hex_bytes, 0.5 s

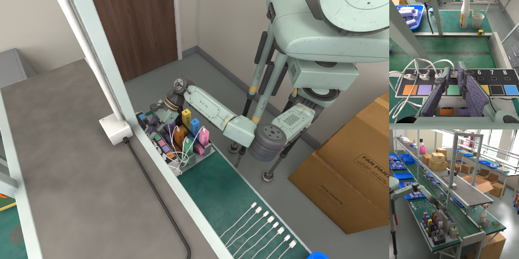R -183 708 473, -58 69 -42, -59 0 81, 15. Base. Camera 928, 0 82 57, 100 0 0

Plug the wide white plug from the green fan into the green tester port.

7B47F48227F281A79DFFF800800800
